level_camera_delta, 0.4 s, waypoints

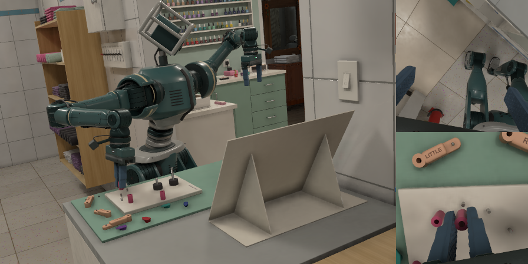R -298 449 1333, -11 99 -9, -63 0 77, 14. L 226 251 1996, 0 100 0, -58 0 -81, 110. Base. Camera 529, -2 22 97, 99 11 0

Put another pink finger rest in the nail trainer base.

R499506500500500500486 L500500500 B500500500
